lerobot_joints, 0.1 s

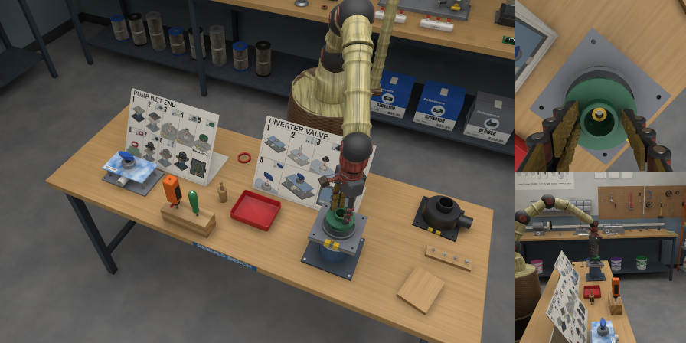R joints 2 26 23 73 0 57 -111, 705 -26 225, 0 -1 -100, 94 33 0, 50. Torso joints 248. Base. Camera 1516 -243 1259, -69 -4 -72, -4 100 -2
{"j1.pos": 2.1, "j2.pos": 26.3, "j3.pos": 23.3, "j4.pos": 72.8, "j5.pos": -0.5, "j6.pos": 57.1, "j7.pos": -111.0, "grip.pos": 38, "t1.pos": 247.9, "forward.pos": 0.0, "left.pos": 0.0, "turn_left.pos": 0.0}

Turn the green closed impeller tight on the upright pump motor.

{"j1.pos": 2.2, "j2.pos": 26.2, "j3.pos": 23.3, "j4.pos": 72.8, "j5.pos": -0.5, "j6.pos": 57.1, "j7.pos": -111.0, "grip.pos": 28, "t1.pos": 247.9, "forward.pos": 0.0, "left.pos": 0.0, "turn_left.pos": 0.0}
